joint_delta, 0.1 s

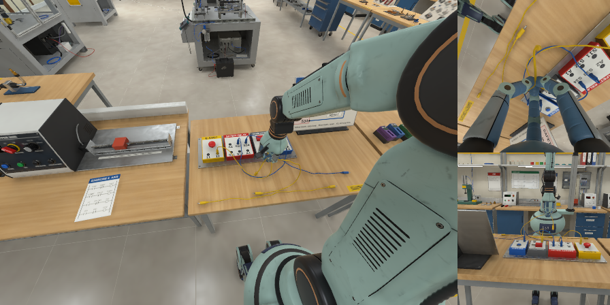R joints 1 6 123 0 42 -9, 367 -10 191, 1 0 -100, 99 13 1, 0, tips 0 -4 147, 5 5 148, -6 5 148. Torso joints 275. Base. Camera 45 199 715, 58 -8 -81, -14 -99 0

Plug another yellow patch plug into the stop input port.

R451506507489488567512t500516491i480487486m519488487 B500500500
